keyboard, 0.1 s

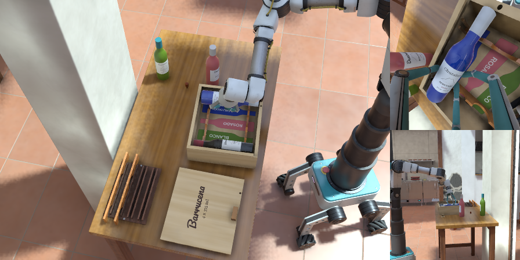R 74 1527 1065, -11 90 43, -13 42 -90, 47, tips 0 -50 198, 16 14 197, -15 13 197. Base. Camera 1611, -2 85 52, 100 3 0

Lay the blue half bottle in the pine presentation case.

> f7 x15
